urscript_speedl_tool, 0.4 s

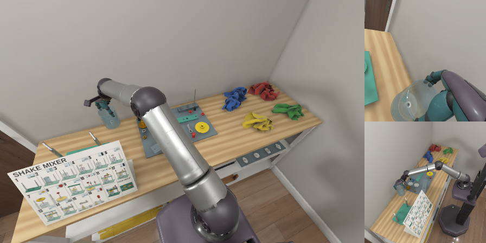R -435 607 606, 1 100 0, -83 1 56, 86, tips 15 -5 125, 24 96 125, 6 96 126, -10 43 56, -22 42 51. Base. Camera 833, 0 75 66, 100 0 0

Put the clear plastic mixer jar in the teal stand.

speedl(in_tool([0.219, 0.075, 0.012, 0.01, 0.00, -0.09]), a=5)
rq_move(65)
set_thumb([0.000, 0.000, 0.000])
set_index([0.000, 0.000, 0.000])
set_middle([0.000, 0.000, 0.000])
set_ring([0.000, 0.000, 0.000])
set_little([0.000, 0.000, 0.000])
set_base([0.000, 0.000, 0.000])
